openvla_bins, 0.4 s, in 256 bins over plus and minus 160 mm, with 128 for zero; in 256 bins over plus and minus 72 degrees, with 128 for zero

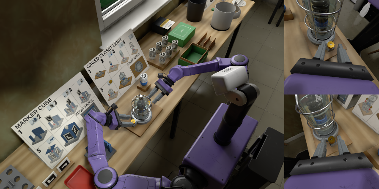R 58 26 1364, -68 72 13, -58 -64 52, 37. L -71 144 1270, 79 12 60, 33 73 -59, 38. Base. Camera 1153, -1 -63 -78

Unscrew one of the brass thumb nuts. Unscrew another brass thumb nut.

118 138 129 128 131 132 0 139 128 135 128 140 143 0 128 128 128
